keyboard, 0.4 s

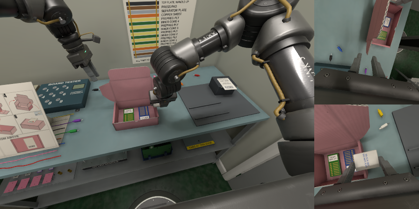R 14 425 411, -8 88 46, 98 0 18, 69. L -281 308 461, 21 98 -2, 18 -6 -98, 30. Base. Head -10 47. Camera 541, 0 73 68, 100 0 0

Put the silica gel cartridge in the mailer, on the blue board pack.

R> a73 f6 s2 x4
